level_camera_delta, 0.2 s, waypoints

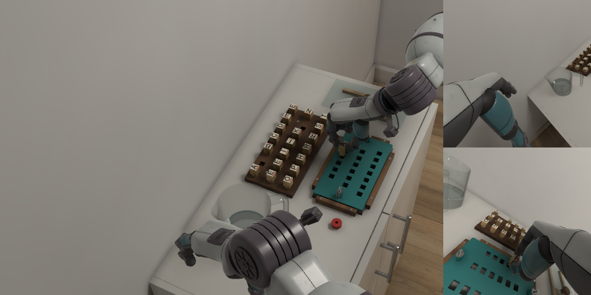R 192 1174 1009, -7 100 3, -86 -7 50, 4, tips 21 40 153, 24 74 155, 9 55 79. L -77 935 527, -1 100 -1, 76 0 -65, 119, tips 22 14 152, 30 -130 154, 6 -130 154. Camera 1242, -7 75 65, 100 9 0

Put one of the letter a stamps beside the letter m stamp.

R500501500501500499496t501508498i501492498m500499500 L500500500
